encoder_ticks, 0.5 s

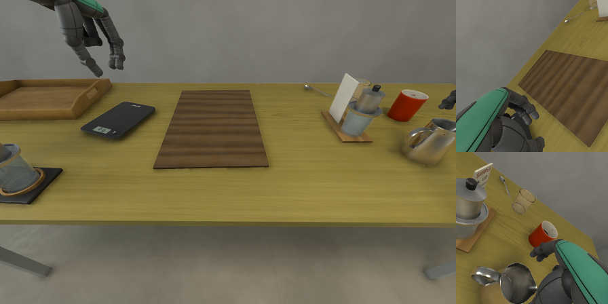R joints 113 73 -78 61 85 -67 -2, 628 -594 292, 0 0 -100, 98 -18 0, 92, tips 15 -7 124, 24 100 125, 6 100 125, -10 40 66, -21 39 59. L joints 125 58 -74 96 90 -83 20, 599 235 420, 1 -1 -100, -94 34 -1, 27, tips 15 -25 125, 23 -68 126, 6 -67 126, -10 -40 66, -22 -39 59. Torso joints 102. Base. Head 0 24. Camera 237 0 530, 73 0 -68, 0 -100 0
3330,2876,1164,2741,3011,1287,2022,92,15,-7,124,24,100,125,6,100,125,-10,40,66,-21,39,59,3474,2712,1202,3138,3067,1106,2271,27,15,-25,125,23,-68,126,6,-67,126,-10,-40,66,-22,-39,59,102,0,0,2048,2048,2320

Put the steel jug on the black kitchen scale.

3285,2893,1159,2767,3021,1333,2033,92,15,-7,124,24,100,125,6,101,125,-10,40,65,-21,39,60,3474,2712,1203,3139,3067,1106,2271,27,15,-25,125,23,-69,126,6,-67,126,-10,-40,65,-21,-39,59,102,0,0,2048,2048,2320
